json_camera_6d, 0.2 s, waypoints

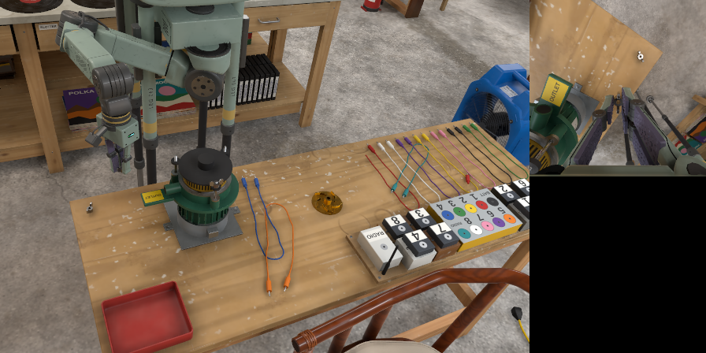R -354 -29 1186, -12 71 69, -81 -47 34, 12. Base. Camera 998, 13 -72 -69
{"arm": {"position": [-0.354, -0.029, 1.186], "rotation": [-0.568, 0.522, -0.637, -0.814, -0.471, 0.340], "gripper": 0.012}, "base": [0.000, 0.000, 0.000]}

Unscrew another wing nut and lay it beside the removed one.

{"arm": {"position": [-0.394, 0.008, 1.225], "rotation": [-0.642, 0.468, -0.607, -0.756, -0.516, 0.402], "gripper": 0.009}, "base": [0.000, 0.000, 0.000]}
